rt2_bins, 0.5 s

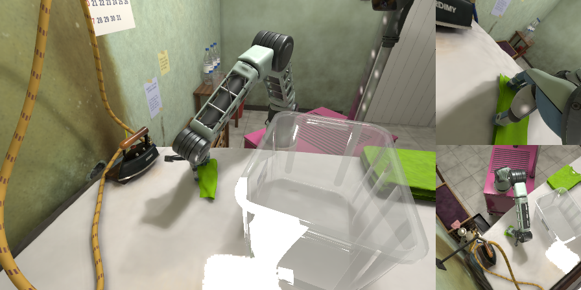R 838 85 813, -2 -3 -100, -54 -84 3, 63, tips 12 2 104, 17 77 105, 3 77 105, -11 76 102, -23 78 91. Camera 1065 638 1327, -41 -72 -57, -86 52 -3

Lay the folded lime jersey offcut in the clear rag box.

0 129 141 154 131 125 117 91 128 139 128 128 122 128 128 125 128 128 124 128 128 124 129
